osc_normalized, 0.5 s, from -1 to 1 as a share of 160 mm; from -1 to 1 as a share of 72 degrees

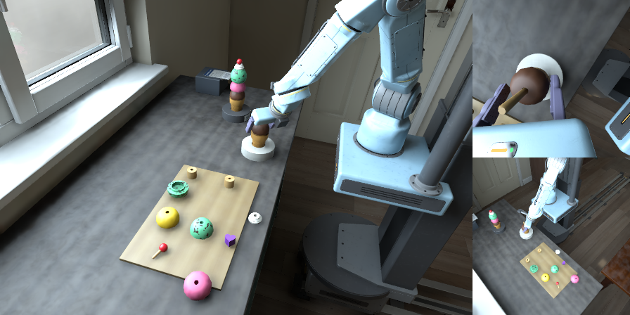R 418 122 859, 29 -40 -87, -79 -62 3, 70. Camera 302 1021 1398, 19 -78 -60, -96 -28 6

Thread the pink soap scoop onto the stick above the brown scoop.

[-0.042, 0.189, 0.212, 0.010, -0.005, -0.129, -0.96]
